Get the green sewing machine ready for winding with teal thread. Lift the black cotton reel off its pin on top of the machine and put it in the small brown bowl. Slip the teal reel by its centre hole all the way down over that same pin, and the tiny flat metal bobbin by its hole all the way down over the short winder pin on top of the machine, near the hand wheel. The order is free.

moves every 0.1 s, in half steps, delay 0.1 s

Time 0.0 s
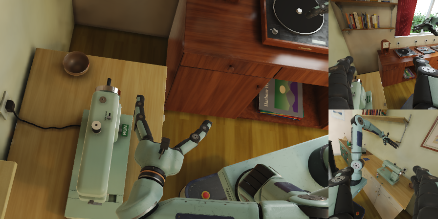C565 R662707414422521441437481575152t500408677i515590678m485590678e751678375 L538709340529526592596495471152t500592677i515409678m485409678e605679272

hold
L496504500t500496500i500504500m500504500
L491512500498498501500t500493500i500508500m500508500
L484520498496496500500t500490500i500510500m500510500
L479526497496492500500t500489500i500510500m500510500
L472532495494490501500t500491500i500510500m500510500
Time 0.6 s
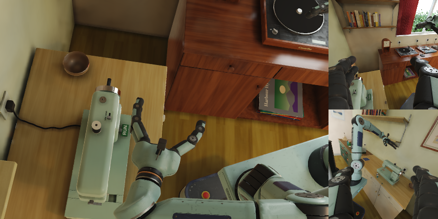C565 R662707414422521441437481575152t500408677i515590678m485590678e751678375 L535712340528528592596494473142t500583677i515419678m485419678e604679273

L469536494492490501500t500493500i500511500m500511500
L464540492489488500500t500494500i500511500m500511500
L460544490489484500500t500494500i500511500m500511500
L459546488487482501500t500493500i500511500m500511500
L461544487486482502500t500493500i500511500m500511500
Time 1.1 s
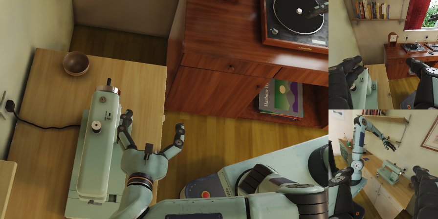C565 R662707414422521441437481575152t500408677i515590678m485590678e751678375 L525723338517535592599493485114t500572677i515435678m485435678e600678278

L462542489486482502500t500492500i500511500m500511500
L462542489487482501500t500492500i500511500m500511500
L461542487487482501500t500491500i500512500m500512500
L459540488486482502500t500491500i500511500m500511500
L462542489486482502500t500491500i500505500m500505500
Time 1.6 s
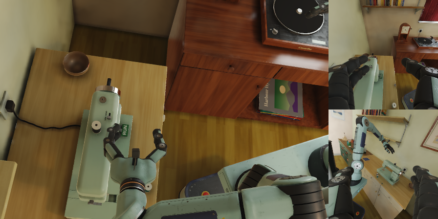C565 R662707414422521441437481575152t500408677i515590678m485590678e751678375 L514735334502546589600493501086t500560677i515452678m485452678e598677282

L464542492486482502500t500491500i500504500m500504500
L462544493487480501500t500491500
L460544494488480503500t500500499
L461546496488482503500t500497499i500504499m500504499
L463546501487484501500i500500499m500500499
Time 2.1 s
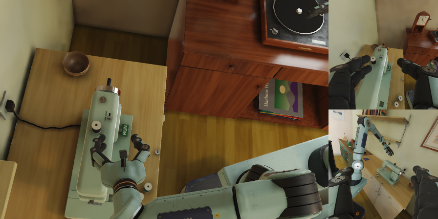C565 R662707414422521441437481575152t500408677i515590678m485590678e751678375 L504747332487556582598496518071t500550677i515457678m485457678e596677286

L465544505489486500500t500495500
L471538509492488501500t500498500i500500501m500500501
L476534511492490501500t500495500i500504500m500504500
L483526512495492502500t500498500i500500501m500500501
L487520510496494502500i500499500m500499500
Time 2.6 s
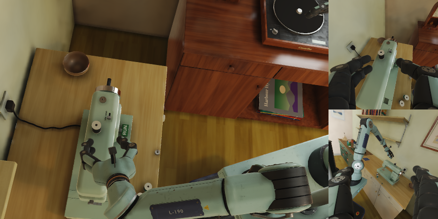C565 R662707414422521441437481575152t500408677i515590678m485590678e751678375 L495757334478563575596499529063t500545676i515459678m485459678e591677289

L492516510496494502500
L493512510
L495508509
L496506506
L498506505
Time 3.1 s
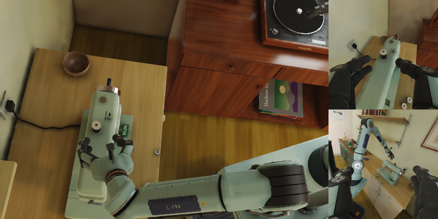C565 R662707414422521441437481575152t500408677i515590678m485590678e751678375 L493761337475564573595500532065t500544676i515457678m485457678e590678290

L500504504
L499502503
L499502503
hold
hold
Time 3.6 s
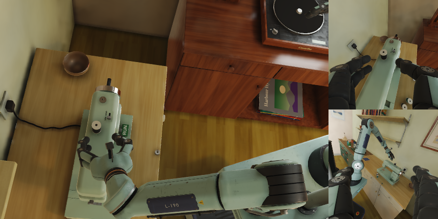C565 R662707414422521441437481575152t500408677i515590678m485590678e751678375 L493762338475564573595500532065t500544676i515457678m485457678e589678291

L500500500
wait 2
L499502503
L496512515t500496500i500504500m500504500
L492524530t500493500i500507500m500507500
L489536543t500490500i500511500m500511500
L487540548t500498500i500502500m500502500
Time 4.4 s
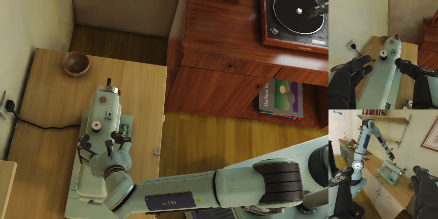C565 R662707414422521441437481575152t500408677i515590678m485590678e751678375 L492765341475564573595500532059t500541676i515460678m485460678e587678292

L488538545t500494499i500505499m500505499
L488534541t500498500i500502500m500502500
L489528534t500499500i500502500m500502500
L490522526t500495499i500505499m500505499
L496514515t500498500i500502500m500502500
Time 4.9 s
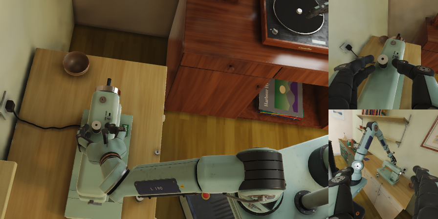C565 R662707414422521441437481575152t500408677i515590678m485590678e751678375 L488774352475564573595500532045t500535676i515467678m485467678e579680298

Lt500496500i500503500m500503500
Lt500501501i500499501m500499501
L500498500499500498500
Li500499500m500499500
L500500500
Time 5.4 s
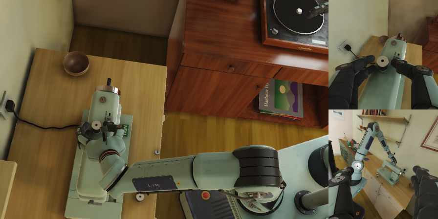C565 R662707414422521441437481575152t500408677i515590678m485590678e751678375 L488776354476564573595500532041t500532676i515469678m485469678e578681299

Lt500498500i500502500m500502500
Lt500495500i500505500m500505500
hold
Lt500495500i500505500m500505500
Lt500495500i500505500m500505500
Lt500495500i500505500m500505500
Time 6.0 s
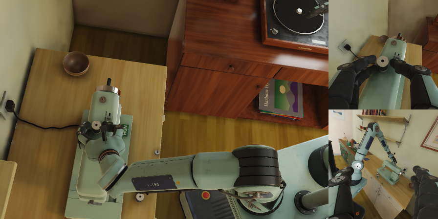C565 R662707414422521441437481575152t500408677i515590678m485590678e751678375 L488776354476564573595500532032t500528677i515473678m485473678e578681299

Lt500495500i500505500m500505500
Lt500495500i500505500m500505500
Lt500501500i500501500m500505500
Lt500496499i500503499m500503499
Lt500491496i500507497m500506497
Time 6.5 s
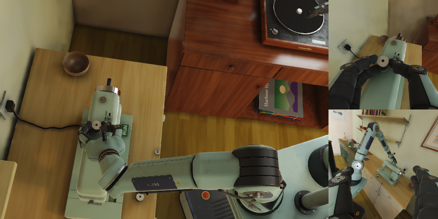C565 R662707414422521441437481575152t500408677i515590678m485590678e751678375 L488776354476564573595500532023t500524677i515478679m485478679e578681299

Lt500486495i500509497m500507497
Lt500488495m500508497
Lt500488496i500509497
Lm500509497
hold
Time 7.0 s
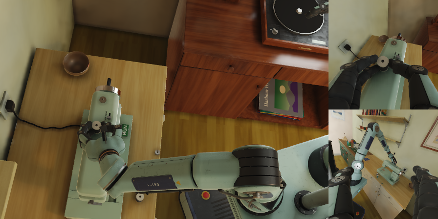C565 R662707414422521441437481575152t500408677i515590678m485590678e751678375 L488776354476564573595500532021t500522676i515479678m485479678e578681299

hold
L500484500
L500466500
L500452500
L500450504
L492454526500498500500
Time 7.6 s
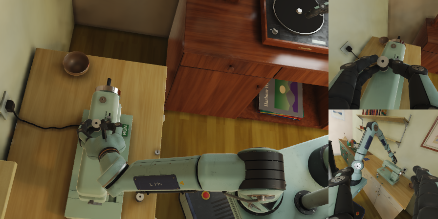C565 R662707414422521441437481575152t500408677i515590678m485590678e751678375 L488770354476564573595500532021t500522676i515479678m485479678e581680297

L481462550499496498500
L471486577497492497500
L468510594494488496500
L466526599493484494500
L465532597492480493500
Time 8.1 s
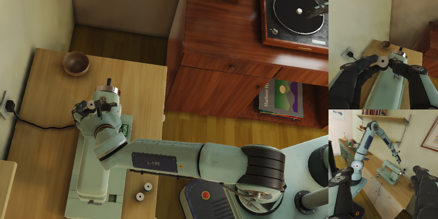C565 R662707414422521441437481575152t500408677i515590678m485590678e751678375 L483764369473567570593498537021t500522676i515479678m485479678e579680300

L467538596492478493500
L469542595490478493500
L468546594490478492500
L468548594490476492500
L471552592490476493500
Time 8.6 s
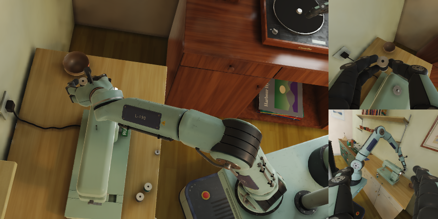C565 R662707414422521441437481575152t500408677i515590678m485590678e751678375 L474774394467574558584495553021t500522676i515479678m485479678e569686317

L475554590490476493500
L478558587490476493500
L481562588489476494500
L481562588489476496500
L480558591491476495500e495572610
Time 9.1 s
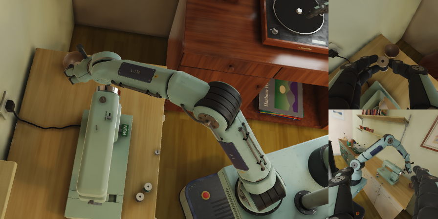C565 R662707414422521441437481575152t500408677i515590678m485590678e751678375 L467789418462582543571495571021t500522676i515479678m485479678e564697346

L481558588491478495500e488582594
L480560582492480497500e482590581
L480560577495482498500e481594570
L481556570495484498500e480598562
L484556562497488497500e481600555
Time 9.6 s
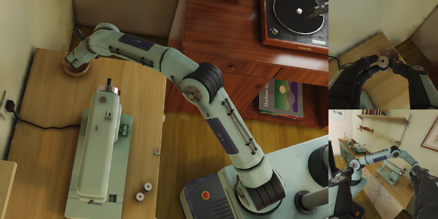C565 R662707414422521441437481575152t500408677i515590678m485590678e751679375 L462805440459586529556498583021t500522676i515479678m485479678e560720371

L486558552497490499500e481600546
L489554543497492499500
L493544527497494499500
L496532515500496500500
L499522507
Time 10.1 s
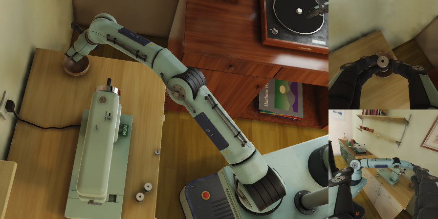C565 R662707414422521441437481575152t500408677i515590678m485590678e751678375 L459819453459589522548501588021t500522676i515479678m485479678e555746381

L499514503
L498510501
hold
L500504500
hold
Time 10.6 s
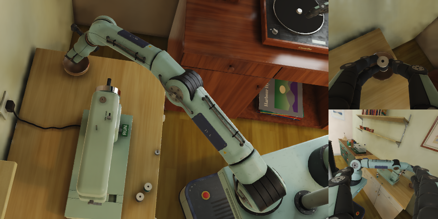C565 R662707414422521441437481575152t500408677i515590678m485590678e751678375 L459823454459588522547500588021t500522676i515479678m485479678e555749382

hold
L500500500
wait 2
L498516501
L495534502
L493552503
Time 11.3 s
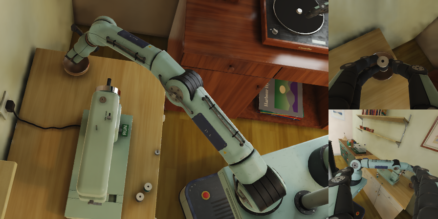C565 R662707414422521441437481575152t500408677i515590678m485590678e751678375 L459824454459588522547500588021t500522676i515479678m485479678e555750382

L492558506
L495558504
L496550502
L498536501
L500524500
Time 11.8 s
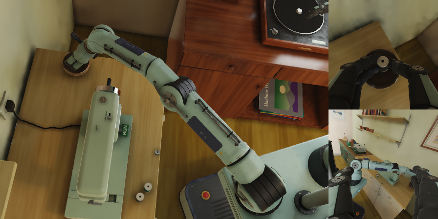C565 R662707414422521441437481575152t500408677i515590678m485590678e751678375 L457839455459588522547500588021t500522676i515479678m485479678e552762382

L501518502
L500516500
L500512500
L502510499500500500500
hold
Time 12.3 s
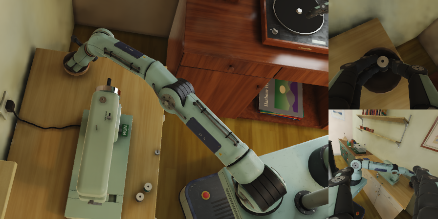C565 R663707414422521441437481575152t500408677i515590678m485590678e751678375 L457843455458588522547500588020t500522676i515479678m485479678e551765382

hold
Lt500492498i500507498m500507498
L500508500t500497499i500502499m500502499
L502506499t500501500i500499500m500499500
L502504499
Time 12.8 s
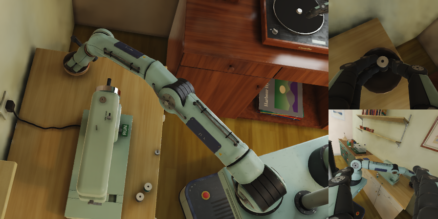C565 R663707414422521441437481575152t500408677i515590678m485590678e751678375 L457843455459588523547500588021t500522676i515478678m485479678e552765382

L501502502t500502500m500499500
L501496502i500499500m500498500
L500478500t500504500i500497500m500496500
L500456500t500505500i500496500m500495500
L502434499t500503500i500498500
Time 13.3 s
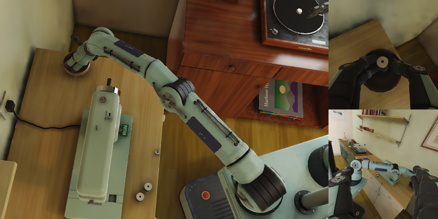C565 R662707414422521441437481575152t500408677i515590678m485590678e751678375 L457840455459588522547500588027t500525676i515475678m485476678e552763382

L502422499t500502500m500498500
L500428500
L501446502
L500472500
hold
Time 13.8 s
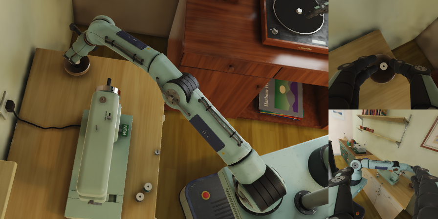C565 R662707414422521441437481575152t500408677i515590678m485590678e751678375 L457823455458588522547500588032t500528676i515473678m485473678e553754382

hold
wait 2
Lt500501501i500499500
Lt500510504i500491503m500491503
Lt500527507i500474505m500474505
L500498500t500550503i500452503m500452503
